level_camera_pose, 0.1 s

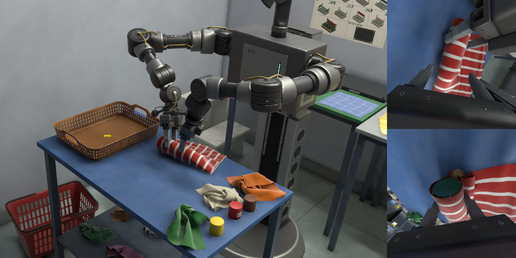R -33 899 1559, 7 87 -49, 40 42 81, 59. L 32 855 1509, -14 95 29, 44 -20 88, 84. Base. Camera 947, 3 47 88, 100 -7 0
R492725640507587451540542581059 L508714627486595529544480588084 B500500500

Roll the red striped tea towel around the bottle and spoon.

R492724640504582443538552576049 L507714626491593536542471586084
